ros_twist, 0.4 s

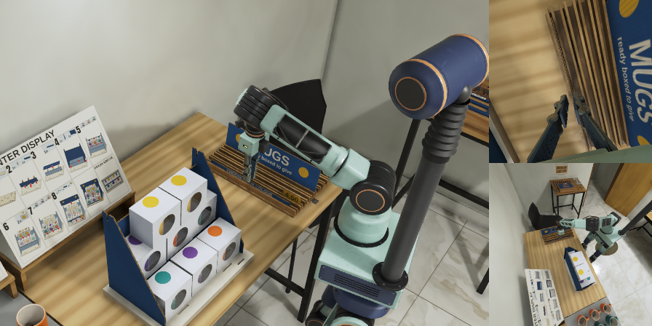R 455 -270 45, 1 1 -100, -24 -97 -1, 13. Base. Camera -36 1201 1388, 25 -72 -64, -91 -40 9

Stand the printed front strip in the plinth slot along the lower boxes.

twist: {linear: {x: -0.002, y: -0.017, z: -0.035}, angular: {x: 0.06, y: -0.02, z: 0.02}}
gripper: {position: 0.013}
cmd_vel: {linear: {x: 0.000, y: 0.000}, angular: {z: 0.000}}
